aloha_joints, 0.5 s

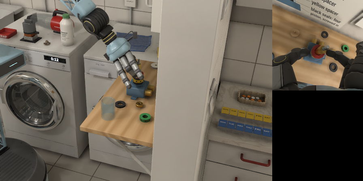R joints -36 26 -23 106 35 9 47, 833 233 1062, 65 14 -75, 42 -88 20, 50, tips 0 -37 160, 30 121 159, 0 36 162, -30 122 160. Torso joints 461. Base. Camera 1459 -909 1799, -41 74 -53, 87 50 2
[-0.633, 0.456, -0.402, 1.853, 0.613, 0.163, 0.815, 0.33, 0.000, -0.037, 0.160, 0.030, 0.121, 0.159, 0.000, 0.036, 0.162, -0.030, 0.122, 0.160, 0.461, 0.000, 0.000, 0.000]

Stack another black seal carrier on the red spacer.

[-0.907, 0.444, -0.770, 1.842, 0.483, 0.427, 1.285, 0.33, 0.000, -0.037, 0.159, 0.030, 0.124, 0.157, 0.000, 0.036, 0.161, -0.030, 0.126, 0.156, 0.461, 0.000, 0.000, 0.000]
